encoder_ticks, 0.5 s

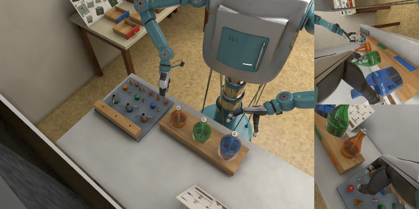R joints 22 77 -77 124 -11 -40 86, 302 -309 865, 4 1 -100, 98 19 4, 25, tips 15 19 124, 16 74 125, 7 43 74. L joints 51 59 -108 121 -49 -25 33, 355 131 913, 81 -12 -58, 15 99 0, 96, tips 16 19 119, 21 -113 120, 4 -113 122. Torso joints 420. Base. Camera 970 132 1896, -46 -35 -82, -50 86 -9
2293,2921,1177,3455,1928,1596,3027,25,15,19,124,16,74,125,7,43,74,2624,2715,825,3422,1496,1758,2419,96,16,19,119,21,-113,120,4,-113,122,420,0,0,2048

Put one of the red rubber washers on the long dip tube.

2272,2856,1144,3361,1839,1582,3132,24,15,19,124,16,74,125,6,43,74,2623,2714,825,3421,1494,1758,2420,96,16,20,119,21,-113,120,4,-114,121,421,0,0,2048
